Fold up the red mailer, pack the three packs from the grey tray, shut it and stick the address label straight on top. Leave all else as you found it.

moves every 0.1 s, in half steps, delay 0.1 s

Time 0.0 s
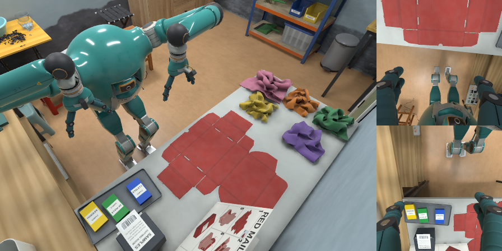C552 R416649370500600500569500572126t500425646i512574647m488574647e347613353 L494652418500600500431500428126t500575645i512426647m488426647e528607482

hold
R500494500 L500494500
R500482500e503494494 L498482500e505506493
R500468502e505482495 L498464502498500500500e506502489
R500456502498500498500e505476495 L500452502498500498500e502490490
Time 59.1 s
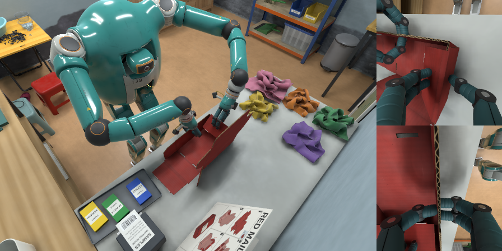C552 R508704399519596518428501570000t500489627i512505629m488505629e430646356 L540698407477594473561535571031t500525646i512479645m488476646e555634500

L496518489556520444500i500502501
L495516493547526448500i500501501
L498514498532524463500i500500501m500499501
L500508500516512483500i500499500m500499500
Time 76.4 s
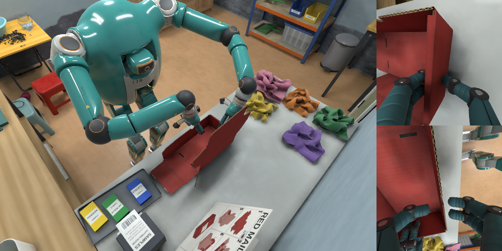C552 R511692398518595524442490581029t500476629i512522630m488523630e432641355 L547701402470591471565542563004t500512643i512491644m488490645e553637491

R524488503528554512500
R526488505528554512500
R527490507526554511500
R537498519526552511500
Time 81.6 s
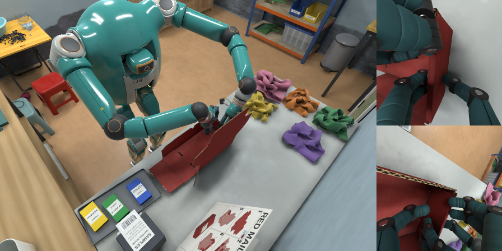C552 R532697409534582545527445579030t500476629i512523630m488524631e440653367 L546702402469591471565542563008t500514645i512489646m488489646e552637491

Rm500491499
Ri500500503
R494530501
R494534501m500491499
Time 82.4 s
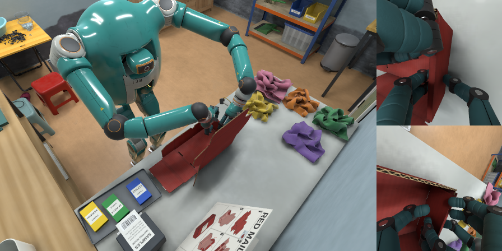C552 R533697409534582546527445579030t500476629i512522630m488524630e440653367 L546702402469591471565542563008t500514645i512489646m488489646e552637491

R488488498491492504500i500502504 Lt500501500i500499500m500499500
R481476494484478499500 Lt500502500i500499500m500499500
R470468486477464491500i500502500m500498499 Lt500503500i500498500m500498500
R461472480474452489500i500500498m500505501 Lt500504500i500496500m500497500
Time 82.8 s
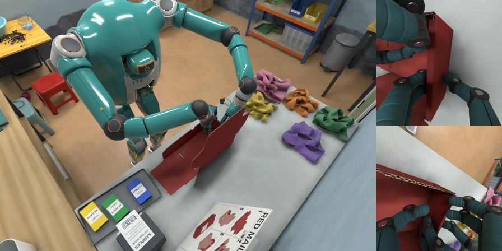C552 R530695408530585543521450584028t500475629i512524633m488517630e440650365 L547701402469591471565542563011t500516645i512488646m488488646e553637492

R458480475471446490500i500500497m500507501 Lt500508500i500491500m500491500
R458482475471444490500 Li500490500m500490500
R458484477472444488500i500500499
R458482477470442488500m500502500
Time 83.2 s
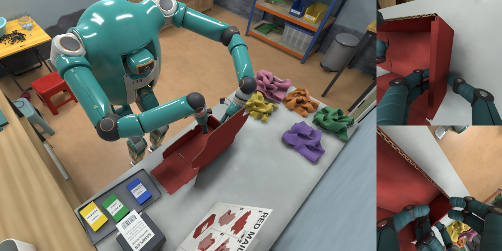C552 R521689403523591535483469593031t500475629i512524631m488522631e437644360 L547701402469591471565542563025t500523645i512481646m488481646e553636492

R456482475470444488500
R458482475470444488500 Lm500499500
R460484478471448490500 Li500499500
R476490487483468495500
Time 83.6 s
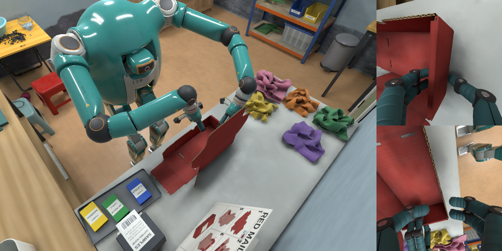C552 R511685398520596522442493581032t500475629i512524631m488524631e432638355 L547701402469591471565542563030t500524645i512477646m488477646e553637492

hold
R500502500500498500500
hold
hold
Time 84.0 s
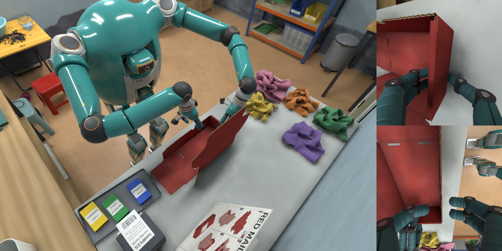C552 R508684396520597517431501572032t500475629i512524631m488524631e431636353 L547701402469591471565542563031t500524645i512476646m488476646e553637492

hold
Rt500494506i500506506m500506506
Rt500481515i500521515m500521515
Rt500465517i500538516m500538516
Rt500459510i500541509m500541509
Rt500471502
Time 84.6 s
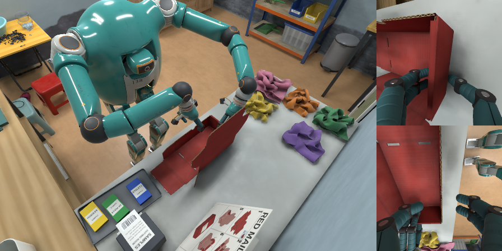C552 R508684396520597517431501572072t500456644i512545645m488545645e431636353 L547701402469591471565542563031t500524645i512476646m488476646e553637492

Rt500484498i500513499m500513499
Ri500504499m500504499
hold
R497500495502502500500t500504500i500496500m500496500 L500494500
R477492473508508500500t500512500i500488500m500488500 L498452500500502500500
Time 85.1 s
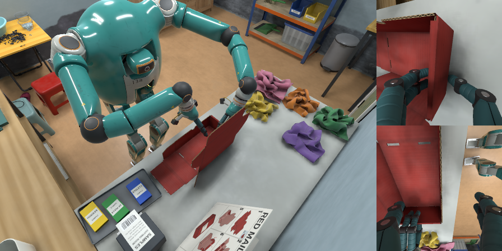C552 R508684396519597517431501572126t500425646i512574647m488574647e431636353 L547701402469591471565542563031t500524645i512476646m488476646e553637492

R459484449515514497500 L496412499498504498500
R457488439526524493500t500509499i500490499m500490499e409504466 L486418499495518493500
R463500442536532491500t500506499i500497499m500497499 L475448501494532491500
R468504443538536491500i500497500m500497500 L465476499492544486500
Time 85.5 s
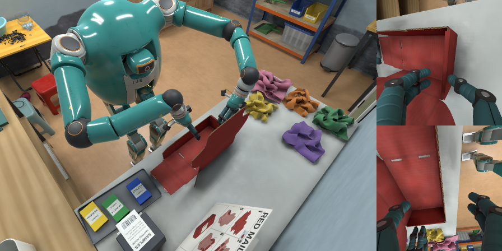C552 R501682387525593526439494579106t500437646i512561647m488561647e418636348 L545687402470591471570542559031t500524645i512476646m488476646e554630493

R469504441538538491500t500503502i500493501m500494501 L462492499489552484500
R467502439541538490500t500498500i500498500m500498500 L458500498489556482500
R468506435539534489500t500504501i500495501m500495501 L456500497489556482500
R480514425529522489500t500516500i500488500m500488500 L456500497489558482500
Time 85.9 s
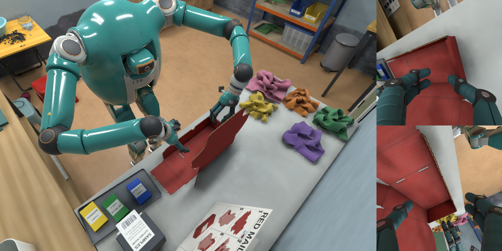C552 R495682375541581543462472588098t500441647i512555647m488556647e397642345 L537684402471593476590535526031t500524645i512476646m488476646e554628491

R496522418518510489500t500500499i500502499m500502499 L457502500487558481500
R516532409508494489500m500505499 L458500498487556483500
R529540404498482489500t500492499 L458500498489556484500
R534540411492478488500i500504500 L460500498489552482500
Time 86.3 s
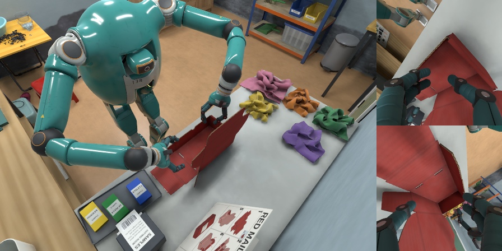C552 R493686357551569551467462586092t500445646i512554647m488554647e392647347 L528684402474594479596522482031t500524645i512476646m488476646e554628488

R533538423492478490500 L461500501489550484500
R543538449489476492500 L461502501491548484500
R557540479485472493500 L464504499491546484500
R552532496486478497500 L470512498492540486500
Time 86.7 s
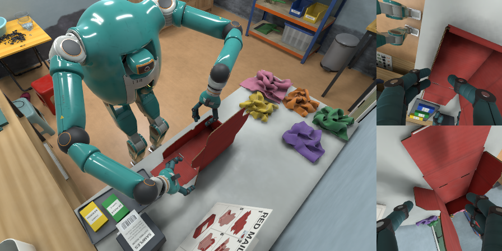C552 R501694341548568556449469580098t500442646i512558647m488557647e412648350 L519684401479596481583507445031t500524645i512476646m488476646e553628484

R528514501492488500500 L478532500494530491500
L484554501497518495500
R500500500 L492568500498508498500
L498562500
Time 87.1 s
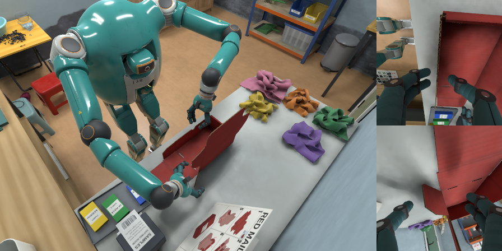C552 R508698340543570557440475576098t500442646i512558647m488557647e427645354 L514691401482596481568498427031t500524645i512476646m488476646e551631482

L500534500
L502508500
hold
hold
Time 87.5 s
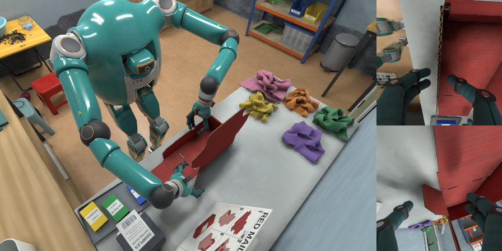C552 R508698340543571557440475576098t500442646i512558647m488557647e426645354 L514699401482597481567498426031t500524645i512476646m488476646e550635482

R500502502 Lt500496500i500504500m500504500
R501500504 L498500498
R501500506 Lt500496500i500504500m500504500
R501498506 Lt500496500i500504500m500504500
R501500504 L500500498t500496500i500504500m500504500
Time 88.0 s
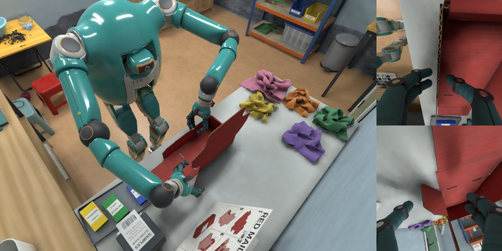C552 R508698341543571557440475576098t500442646i512558647m488557647e426646354 L513699401482597481567498426024t500521645i512480646m488480646e550635481

R501500504 Lt500496500i500504500m500504500
R501500506 Lt500496500i500504500m500504500
R501500506 Lt500496500i500504500m500504500
Lt500496500i500504500m500504500
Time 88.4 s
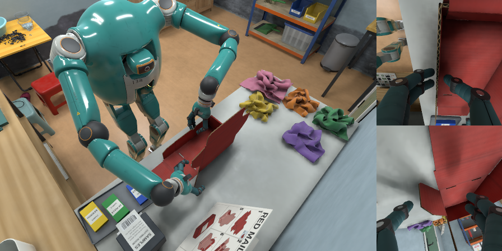C552 R508698342543571557440475576098t500442646i512558647m488557647e425646354 L513699401482597481567498426014t500516645i512484646m488484646e550635481

R501500504 Lt500496500i500504500m500504500
R501500506 Lt500496500i500504500m500505500
R501500506 Lt500496500i500504500m500505500
R503500507 L502496502t500496500i500504500m500505500
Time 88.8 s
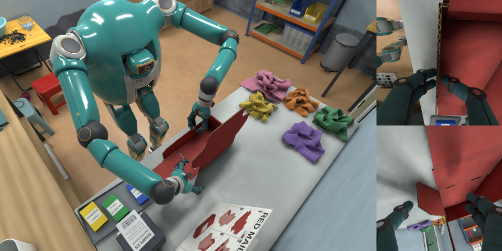C552 R508698343543571557440475576098t500442646i512558647m488557647e424647354 L513699401482597481567498426005t500511645i512489646m488489647e550635481

R506498509 L505492505t500496500i500504500m500502500
R509500516 L511492508500498502500t500501500i500505500m500499500
R513500519 L514492513t500496498i500503499m500504498
R517500520 L515496515502500500500t500488494i500508496m500511495
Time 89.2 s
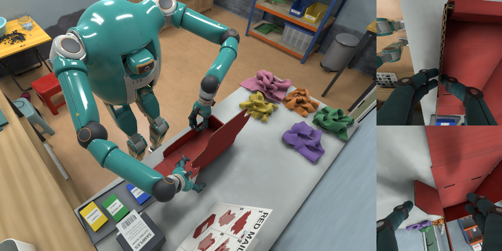C552 R509698345542571557440475576098t500442646i512558647m488557647e423648354 L515698402482596481568498427001t500509646i512492647m488491647e551635483

R519498520 L516498513t500480489i500512493m500516493
R516500522e506496501 L518500514502500502500t500479489i500514493m500516493
R515500519e504496501 L516500513
R511500514 L510502510
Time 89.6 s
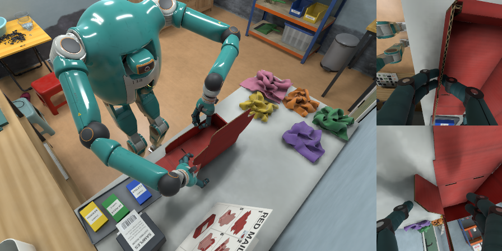C552 R513698350542571557440475576098t500442646i512558647m488557647e425648355 L518697405481596482568499427000t500508645i512494646m488493646e552634486

R508502512 L507504507m500516492
R504500509 L504506503
R498498508 L500510500
R483498505506508501500 L498512500
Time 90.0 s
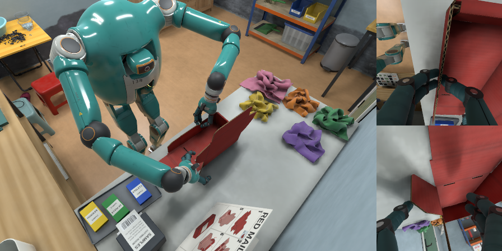C552 R515698353542571557440475576098t500442646i512558647m488557647e425648355 L520698406481596482568500427000t500507645i512494646m488492646e552634488

R468496508514520503500 L500510500
R462494519523532507500 L500508500
R467490532533540509500
R478486551538546514500
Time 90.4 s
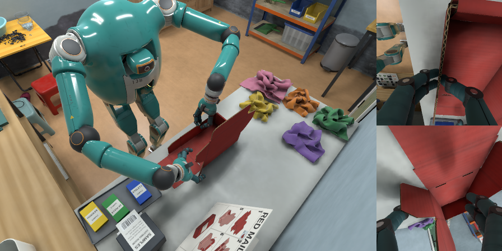C552 R509697355549566557452466581099t500442646i512558647m488557647e414652353 L520699406481596481568500427000t500507645i512494646m488492646e552635488

R490482563541550518500
R506480562539542522500e466506497
R522482555532530525500
R536486544528524524500
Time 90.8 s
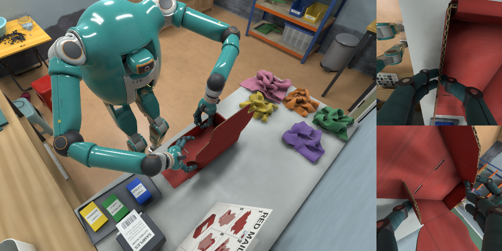C552 R507694367560558555486439578100t500440645i512558647m488557647e400657352 L520699406481596481568500427000t500507645i512494646m488492646e552635488

R548492538526522523500
R558494528522520521500t500503500
R566496517517516516500
R560498506510510510500t500503500
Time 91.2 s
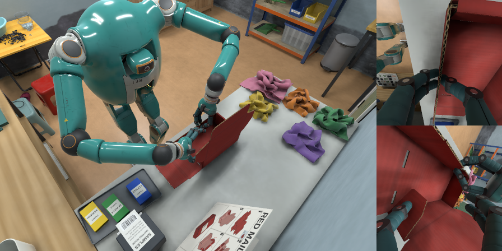C552 R517692376560557556511425565100t500440645i512558647m488557647e409656353 L520699406481596481568500427000t500507645i512494646m488492646e552635488

R547502499
R525502497
R502498498500502500500
R465488493507508505500
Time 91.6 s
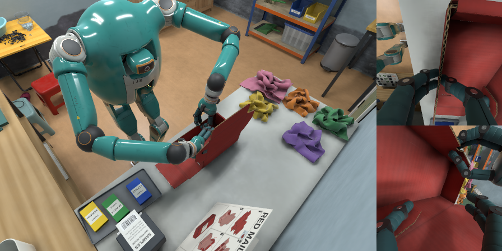C552 R527691376559557556517422561098t500443645i512558647m488557647e419655356 L520699406481596481568500427000t500507645i512494646m488492646e552635488

R431476488516514513500t500500501e427486469
R418462494519518518500t500499501
R420456503517516516500t500499500
R425452508516514513500
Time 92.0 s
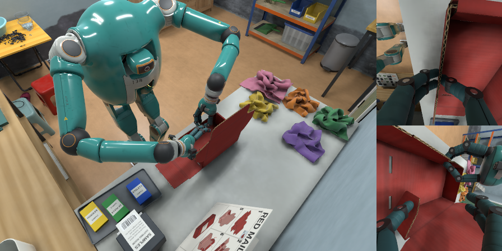C552 R515686375560557556530419551098t500442646i512558647m488557647e406652351 L520699406481596481568500427000t500507645i512494646m488492646e552635488

R424456514516512513500
R425466530512508511500t500499500
R428484547507504505500
R437504549e439486500
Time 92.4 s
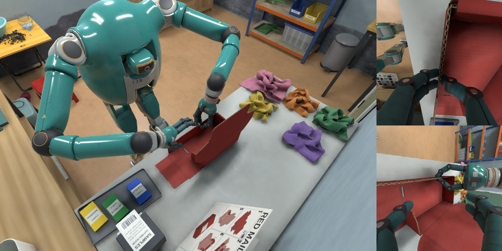C552 R498677379560557556542418539098t500442646i512558647m488557647e389646347 L520699406481596481568500427000t500507645i512494646m488492646e552635488

R449526543
R473556525
R493576507
R502556498
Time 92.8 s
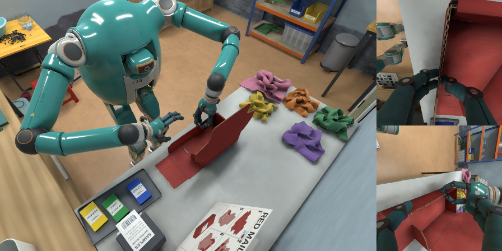C552 R487683388560557556542418538099t500441646i512558647m488557647e378647349 L520699406481596481568499427000t500507645i512494646m488492646e552635488

R502518498
hold
hold
R505506495500506500500t500502500i500499500m500499500 L500508500500502500500
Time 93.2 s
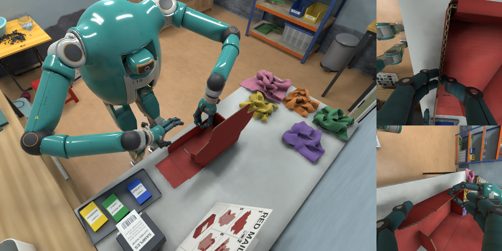C552 R487690388560557556542418538099t500441646i512558647m488557647e378651350 L520699406481596481568500427000t500507645i512494646m488492646e552635488

R511512488500510500500t500508501i500495501m500494501 L498508502500506500500
R518510473t500503500i500497500m500496500 L500508500502506500500
R526506460t500505500i500496500m500496500 L500508500502506500500
R538504461t500512500i500490500m500490500
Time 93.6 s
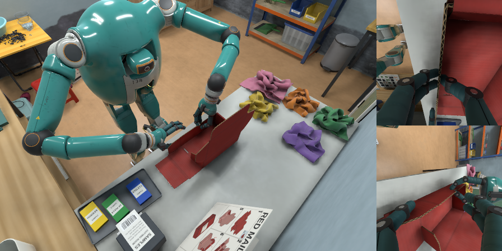C552 R490691384562557554544418536091t500446646i512555647m488553647e379652350 L520699406480596482565500424000t500507645i512493646m488493646e552635488

R549502469t500522499i500483500m500483500
R556498483t500519499m500486500
R558498497t500490500i500507500m500508500
R555500513t500480500e553500500
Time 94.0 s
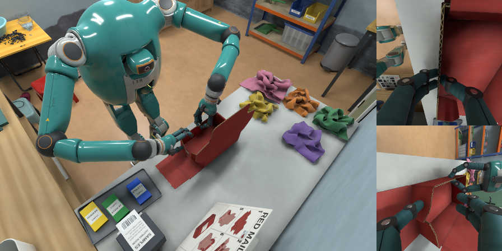C552 R501692379562557554544418536059t500463646i512540647m488539647e389654350 L520699406480596482564500424000t500507645i512493646m488493646e552635488

R546502525t500478498
R539502540t500487497
R529502550t500493498
R517500550t500498500
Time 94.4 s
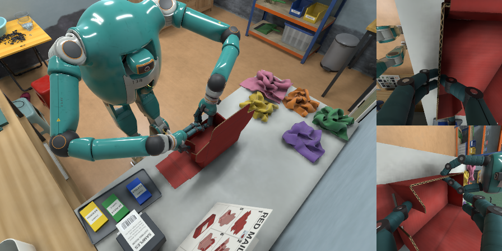C552 R510692385562557554544418536096t500439644i512552647m488552647e399654351 L520699406480596482564500424000t500507645i512493646m488493646e552635488

R506498544t500501501
R501498527t500504501
R500500502t500506501
R492498458t500506501
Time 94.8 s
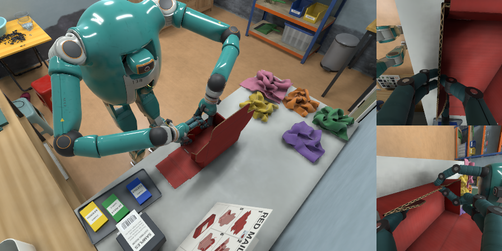C552 R512692392562557554544418537097t500439644i512553647m488552647e402655352 L520699406480596482564500424000t500507645i512493646m488493646e552635488

R477496420t500506501
R451500415t500505501
R428504433t500503500
R412502471t500501500e414480493
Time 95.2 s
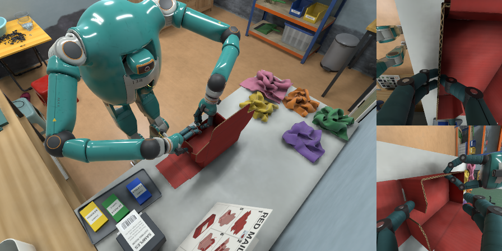C552 R504691378562557554544418536090t500446646i512553647m488552647e395654351 L520699406480596482564500424000t500507645i512493646m488493646e552635488

R404498500 L500506500
R405498508 L502502498504500503500
R407504498 L505494495509500506500i500515492m500515493
R418510472 L508482489514500511500
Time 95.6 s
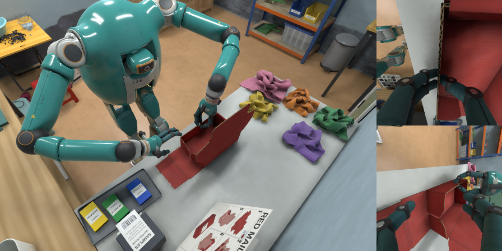C552 R483691376562557553544418537089t500446646i512553647m488552647e376650350 L520699406478596484565502424000t500507645i512493646m488493646e552635487

R431518448 L511472486519500516500
R448522435502500502500 L513468486521500518500
R471520431 L511468486519500516500
R503518435e522508494 L508476489516502513500
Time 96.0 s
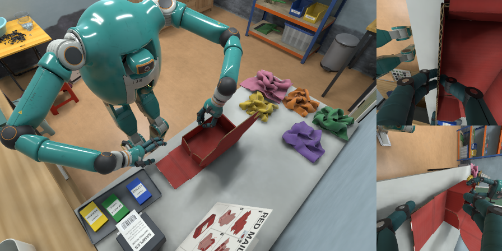C552 R470695365562557553544418536089t500446646i512553647m488552647e363647353 L522693404467594498563520425000t500507645i512493646m488493646e550632480

R529514447e543512488 L505486493510502510500
R539506477 L503494496505500505500
R537500507 L502496498
R532500523
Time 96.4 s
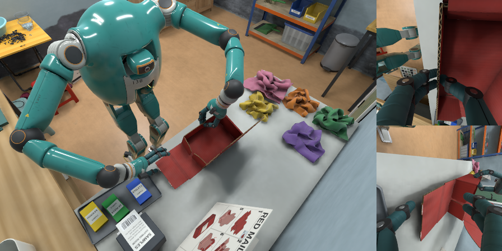C552 R475697357562557554544418536089t500446646i512553647m488552647e370649352 L523690402461592504561529427000t500507645i512493646m488493646e548631474

R527500528
R517500520
L500502502
R500500502 L497508504497500495500
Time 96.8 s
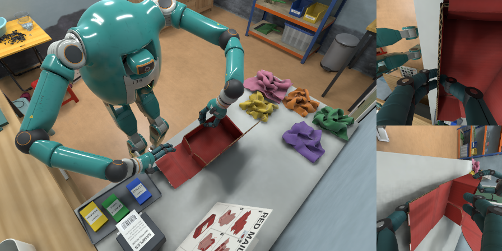C552 R480696361562557554545418536089t500446645i512553647m488552647e373651351 L523690402462592504562529427000t500507645i512493646m488493646e548631474

L495516507492500490500
L492526511483500484500
L489534516477500481500
L486536518474500479500e515506550
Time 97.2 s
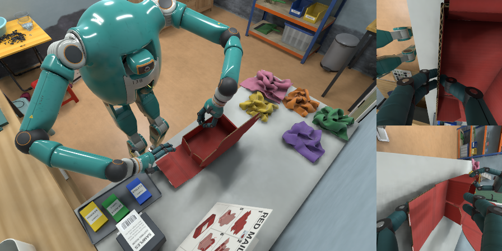C552 R480696361562557554544418536089t500446645i512553647m488552647e373651351 L522694404470595495563516424000t500507645i512493646m488493646e550632479

L485536515475500481500e512506545
R503498507501504496500 L487528512481500484500
R506494513505508493500 L492520509488500489500
R511482516508510491500 L495518507495500495500
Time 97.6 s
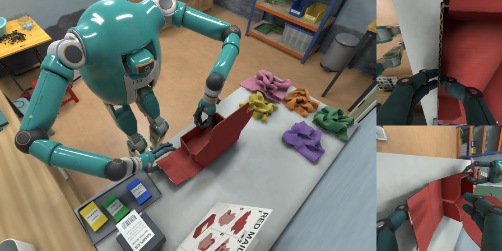C552 R480696362564556553544417535090t500446645i512553647m488552647e373651352 L520699406483596479564494423000t500507645i512493646m488493646e553633488

R515472517508510489500
R519468518511512486500
R520466520512516482500
R524470525514520478500
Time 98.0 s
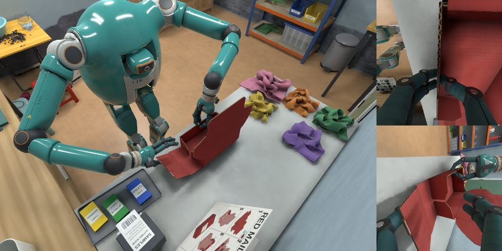C552 R484690366573546550538411525091t500445645i512553647m488552647e370653354 L519700407485596477564492424000t500507644i512493645m488493646e553633490

R528474526516524472500e480538529
R530482522516524469500t500503501
R529490518517522467500
R528498514515524466500 L502516500504500503500
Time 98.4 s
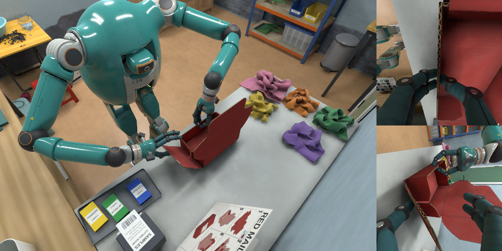C552 R490685371588524540522403509091t500445646i512553647m488552647e365661360 L519700407485596477564492424000t500507644i512493645m488493646e553633490

R527506509513524466500t500503500 L502516500506500503500
R526510505510522467500 L502516500507500504500
R526512501510518471500 L502514498509500506500
R523512498506514479500 L502516498509500506500
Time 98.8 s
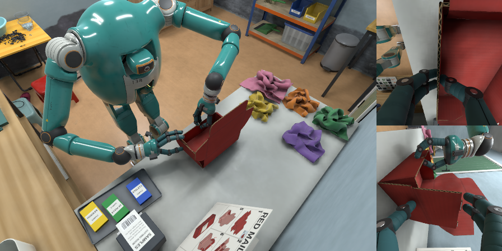C552 R495685372597498526499400499088t500447646i512553647m488552647e367681378 L520700406482596479564495423000t500507644i512493645m488493646e553633489

R518508500503508484500
R510506500t500499500 L500516502504500503500
R506502501501500496500
L500516502504500501500
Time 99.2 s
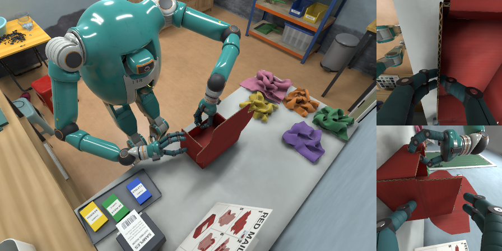C552 R497686372597489521489401497087t500448646i512553647m488552647e372689389 L520700406480596481564498423000t500507644i512493645m488493646e553634488

hold
Rt500498500
R504502501t500503500i500497500m500497500 Lt500478487i500517492m500519491
R509514498499498504500t500511500i500489500m500489500 Lt500473483i500522489m500523488
R513524496498496508500m500489500 Lt500473482
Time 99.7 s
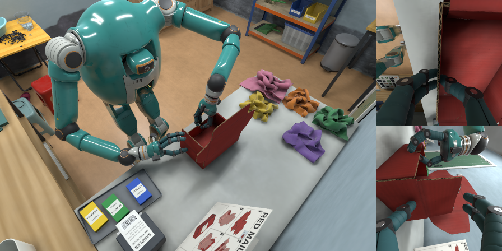C552 R497686372597488520489401497087t500448646i512552647m488552647e373690390 L520700406480596482564499423000t500507644i512493645m488493646e552633487

R513524498498494510500t500508500i500489500m500489500 Li500523488m500524487
R510522502498496512500t500504500i500489500m500488500 Lt500473482
R510520502497496516500t500502500i500488499m500488499e498476461
R510518502495496517500t500508500i500488499m500488499e495468452
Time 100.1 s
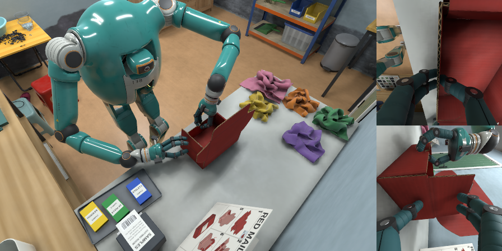C552 R499691371597496523496400498060t500462645i512539647m488538647e374688386 L520700406480596482564499423000t500506644i512493645m488493646e552633487

R509516504495496517500t500511501i500488500m500494500
R507514504496496520500t500511500i500495500m500496500
R509510504496494520500t500505500i500495500m500496500
R509508504495492517500t500501500i500498500m500499500
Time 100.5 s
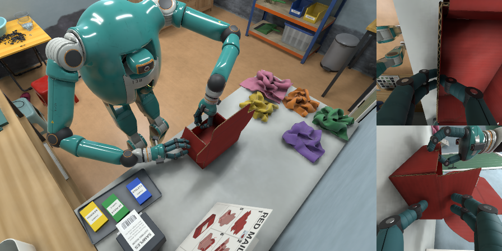C552 R500695371596509525509400501041t500471646i512530647m488528646e373681375 L520700406480596482564499423000t500506644i512493645m488493646e552633487

R509508504495492517500t500511497i500488498m500491498
R509510506494492519500t500522492i500479494m500483495
R509510506494492521500t500526489i500474492m500480493
R507510505494492521500t500517493i500478494m500488496
